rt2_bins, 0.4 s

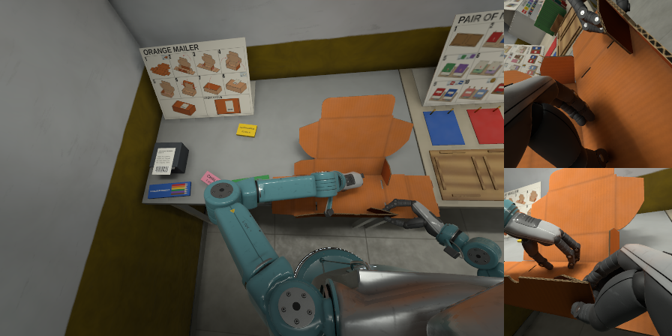R 303 -64 859, 3 82 -58, 100 1 7, 8, tips 17 36 123, 21 60 125, 4 58 122. L 416 55 837, 26 3 -97, -26 96 -4, 42, tips 12 -19 123, 20 -74 125, 4 -79 125. Base. Camera 149 251 1648, 37 16 -91, 5 -99 -15

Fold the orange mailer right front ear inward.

0 133 107 130 128 128 127 155 127 110 130 128 142 129 128 140 130 128 128 128 128 128 128 126 128 128 128 128 128 128 128 128 128 128 128 128
